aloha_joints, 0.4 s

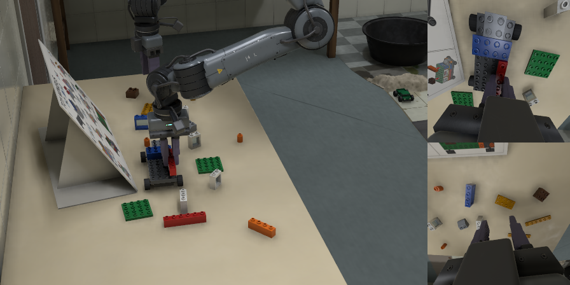R joints -31 23 -30 121 -14 -82 50, 170 -140 128, 0 0 -100, 0 -100 0, 45. L joints -19 16 -12 99 -41 -73 -51, 268 212 59, 0 0 -100, -95 31 0, 14. Torso joints 698. Base. Camera 806 1546 925, -38 -78 -50, -89 45 -3
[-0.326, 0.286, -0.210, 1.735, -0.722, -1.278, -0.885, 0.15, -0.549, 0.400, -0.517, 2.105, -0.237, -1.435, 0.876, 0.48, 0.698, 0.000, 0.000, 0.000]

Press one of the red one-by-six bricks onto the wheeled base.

[-0.315, 0.304, -0.239, 1.711, -0.693, -1.252, -0.886, 0.00, -0.550, 0.400, -0.515, 2.106, -0.238, -1.435, 0.875, 0.48, 0.698, 0.000, 0.000, 0.000]
